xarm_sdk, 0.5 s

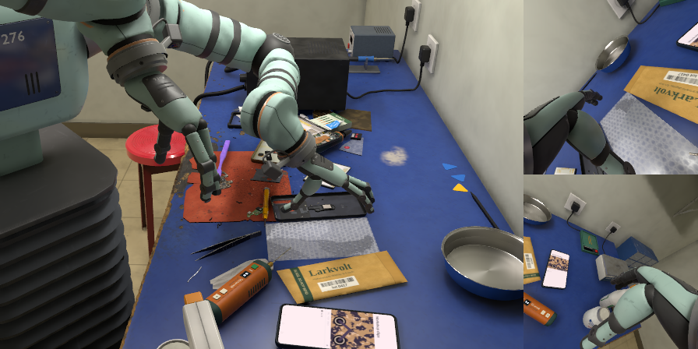R 461 80 251, 0 0 -100, 100 0 0, 81, tips 13 -10 103, 18 89 104, 3 90 105. L 447 366 48, 0 1 -100, -67 -74 -1, 81, tips 12 31 89, 18 -110 90, 3 -111 91. Camera 897 -211 555, -62 59 -51, 69 73 0
right.set_servo_cartesian([460.8, 80.4, 250.8, -179.9, 0.1, 90.0])
right.set_gripper_position(850)
right.move_thumb(12.6, -10.3, 103.3)
right.move_index(17.8, 89.0, 104.3)
right.move_middle(3.4, 89.6, 105.3)
left.set_servo_cartesian([447.0, 365.8, 48.3, -179.6, 0.4, -42.2])
left.set_gripper_position(850)
left.move_thumb(12.5, 31.2, 89.2)
left.move_index(17.8, -110.4, 90.0)
left.move_middle(3.3, -111.0, 91.0)

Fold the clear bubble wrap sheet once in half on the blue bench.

right.set_servo_cartesian([460.4, 80.2, 251.0, -179.9, 0.1, 90.0])
left.set_servo_cartesian([451.8, 361.7, 21.3, -179.5, 0.0, -37.7])
left.move_thumb(12.6, 31.5, 89.0)
left.move_index(17.8, -110.9, 89.5)
left.move_middle(3.3, -111.0, 90.9)
